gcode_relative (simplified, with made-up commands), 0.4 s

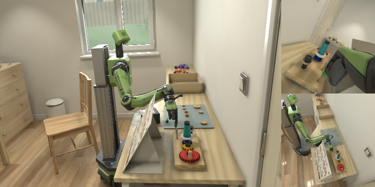R 481 -665 104, 12 -34 -93, 3 -94 34, 0, tips 21 44 80, 17 49 125, 6 44 74, -10 40 66. Base. Camera 442 -1955 737, -12 94 -32, 99 10 -6

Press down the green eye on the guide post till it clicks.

G91 G1 X0.4 Y-0.2 Z5.2
M100 (index) 0.4 -1.4 -0.7
